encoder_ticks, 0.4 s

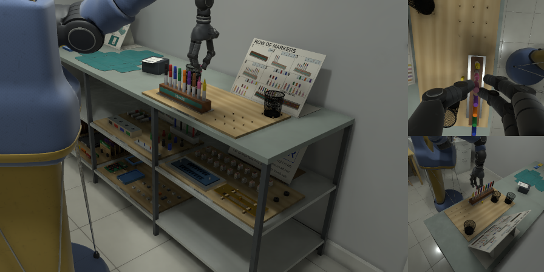R joints 23 128 -34 129 -63 23 -10, 373 -662 1012, -1 0 -100, -59 81 0, 10, tips 0 -14 177, 15 24 178, -15 13 178. Torso joints 610. Base. Camera -1261 -480 1462, 90 -11 -43, -10 -99 4
2305,3507,1663,3518,1331,2307,1935,10,0,-14,177,15,24,178,-15,13,178,610,0,0,2048

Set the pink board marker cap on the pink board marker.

2305,3499,1656,3520,1337,2295,1935,0,0,-9,175,15,24,178,-15,5,175,610,0,0,2048
